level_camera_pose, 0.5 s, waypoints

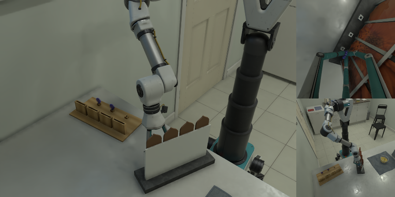R 34 839 719, 12 97 -22, 44 -25 -86, 2, tips 0 -10 199, 4 5 198, -5 5 198. Base. Camera 1682, 0 61 79, 100 1 0
R508710430512597478544475414002t500500500i500500500m500500500 B500500500

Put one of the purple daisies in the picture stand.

R508714431512597477544474414000t500511496i490492495m508494496
